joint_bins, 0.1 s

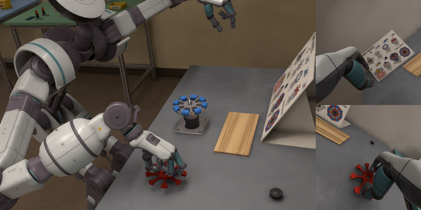R joints 70 62 -27 127 50 -84 42, 674 -303 31, 3 0 -100, 100 6 3, 24, tips 24 27 134, 25 89 136, 9 55 81. L joints 150 79 -84 133 66 -79 55, 640 329 302, 32 7 -94, -95 0 -32, 22, tips 21 -29 153, 22 -87 155, 9 -55 92. Torso joints 287. Camera 1196 -1034 815, -49 71 -50, 85 51 -13

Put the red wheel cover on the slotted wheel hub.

128 128 128 128 128 128 128 20 128 129 127 128 127 127 128 128 128 128 128 128 128 128 128 128 48 128 128 128 128 128 128 128 128 128 128
